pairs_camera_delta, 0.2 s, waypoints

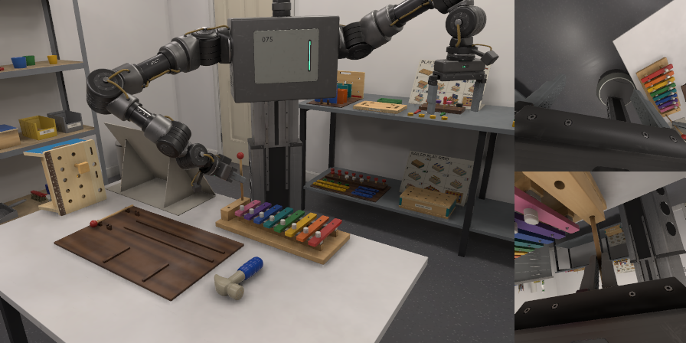R -56 24 1359, 66 33 68, -63 -26 73, 7. L 504 -164 1061, 3 93 36, -99 7 -12, 110. Base. Camera 643, -3 -93 -36

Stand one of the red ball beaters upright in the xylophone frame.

R: position x=+0 y=+5 z=+2 grip=-7 | L: position x=+0 y=+0 z=+0 | base forward=+0 left=+0 turn_left=+0.0
